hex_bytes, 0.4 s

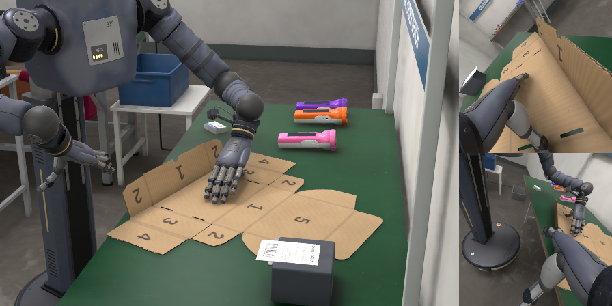R -362 622 1384, -21 96 18, 66 0 75, 96, tips 16 -36 107, 21 130 107, 4 130 109, -13 131 104, -30 123 85. L -9 722 1552, 1 100 -2, 45 2 89, 96, tips 16 37 105, 25 -139 102, -1 -147 108, -18 -133 109, -36 -120 88. Base. Camera 1478, 0 37 93, 100 1 0

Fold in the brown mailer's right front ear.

7968439468666C98D00008008008008008008008008008008008008008008008008007FB842800800800000800800800800800800800800800800800800800800800800800800
